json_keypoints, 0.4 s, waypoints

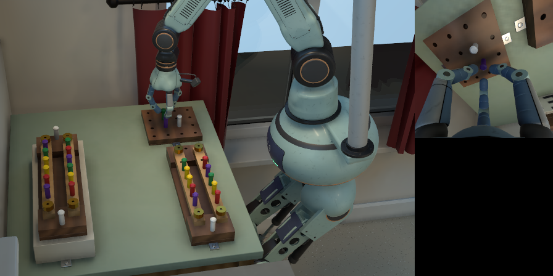R 367 -106 83, 0 0 -100, 83 56 0, 25, tips 0 -21 146, 18 10 146, -18 10 147. Base. Camera 659 1476 1155, -21 -78 -59, -97 22 5
{"arm": {"points": [366.8, -106.3, 202.8, 348.3, -119.1, 82.8, 385.4, -93.8, 82.8], "thumb": [0.0, -20.7, 146.3], "index": [17.6, 10.2, 146.4], "middle": [-17.8, 10.1, 146.5]}, "base": [0.0, 0.0, 0.000]}

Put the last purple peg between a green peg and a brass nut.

{"arm": {"points": [365.1, -106.2, 189.9, 346.6, -118.9, 69.9, 383.7, -93.6, 69.9], "thumb": [0.0, -19.9, 146.3], "index": [18.3, 10.4, 146.6], "middle": [-17.4, 10.0, 145.8]}, "base": [-0.2, 0.0, 0.000]}
